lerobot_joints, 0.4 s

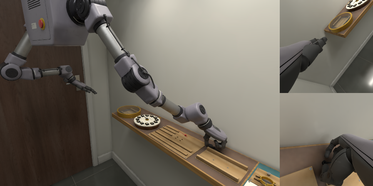R joints 1 36 44 2 -26 66, 335 -708 -1, 3 -2 -100, 47 -88 3, 8, tips 16 30 108, 22 63 110, 5 43 74, -11 40 66, -27 38 60. L joints -40 10 131 27 -58 -33, 241 239 108, 0 0 -100, -82 57 -1, 29, tips 56 -104 75, 30 -143 96, 5 -153 102, -20 -145 97, -44 -123 85. Torso joints 660. Base. Camera -405 -804 466, 77 58 -28, 60 -80 0
{"right_j1.pos": 0.8, "right_j2.pos": 35.8, "right_j3.pos": 43.7, "right_j4.pos": 2.1, "right_j5.pos": -26.4, "right_j6.pos": 66.2, "right_grip.pos": 9, "right_thumb_x.pos": 15.7, "right_thumb_y.pos": 29.7, "right_thumb_z.pos": 108.1, "right_index_x.pos": 22.3, "right_index_y.pos": 62.8, "right_index_z.pos": 110.1, "right_middle_x.pos": 5.0, "right_middle_y.pos": 43.4, "right_middle_z.pos": 74.1, "right_ring_x.pos": -11.3, "right_ring_y.pos": 40.0, "right_ring_z.pos": 66.5, "right_little_x.pos": -27.1, "right_little_y.pos": 37.9, "right_little_z.pos": 59.6, "left_j1.pos": -39.5, "left_j2.pos": 10.2, "left_j3.pos": 130.9, "left_j4.pos": 27.2, "left_j5.pos": -58.5, "left_j6.pos": -33.3, "left_grip.pos": 31, "left_thumb_x.pos": 55.6, "left_thumb_y.pos": -103.8, "left_thumb_z.pos": 74.7, "left_index_x.pos": 30.3, "left_index_y.pos": -142.9, "left_index_z.pos": 96.4, "left_middle_x.pos": 5.0, "left_middle_y.pos": -153.4, "left_middle_z.pos": 102.4, "left_ring_x.pos": -20.1, "left_ring_y.pos": -144.7, "left_ring_z.pos": 97.2, "left_little_x.pos": -44.4, "left_little_y.pos": -122.5, "left_little_z.pos": 85.1, "t1.pos": 660.5, "forward.pos": 0.0, "left.pos": 0.0, "turn_left.pos": 0.0}

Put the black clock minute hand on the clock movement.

{"right_j1.pos": 2.2, "right_j2.pos": 35.3, "right_j3.pos": 41.1, "right_j4.pos": 1.3, "right_j5.pos": -24.9, "right_j6.pos": 66.0, "right_grip.pos": 8, "right_thumb_x.pos": 15.6, "right_thumb_y.pos": 29.9, "right_thumb_z.pos": 108.1, "right_index_x.pos": 22.3, "right_index_y.pos": 62.8, "right_index_z.pos": 110.1, "right_middle_x.pos": 5.0, "right_middle_y.pos": 44.1, "right_middle_z.pos": 74.1, "right_ring_x.pos": -11.3, "right_ring_y.pos": 40.7, "right_ring_z.pos": 66.0, "right_little_x.pos": -26.9, "right_little_y.pos": 38.0, "right_little_z.pos": 59.6, "left_j1.pos": -39.5, "left_j2.pos": 10.2, "left_j3.pos": 130.9, "left_j4.pos": 27.2, "left_j5.pos": -58.5, "left_j6.pos": -33.3, "left_grip.pos": 30, "left_thumb_x.pos": 55.4, "left_thumb_y.pos": -103.9, "left_thumb_z.pos": 74.6, "left_index_x.pos": 30.0, "left_index_y.pos": -142.8, "left_index_z.pos": 96.6, "left_middle_x.pos": 5.0, "left_middle_y.pos": -152.9, "left_middle_z.pos": 102.9, "left_ring_x.pos": -20.1, "left_ring_y.pos": -144.6, "left_ring_z.pos": 97.3, "left_little_x.pos": -44.2, "left_little_y.pos": -122.8, "left_little_z.pos": 85.3, "t1.pos": 660.5, "forward.pos": 0.0, "left.pos": 0.0, "turn_left.pos": 0.0}
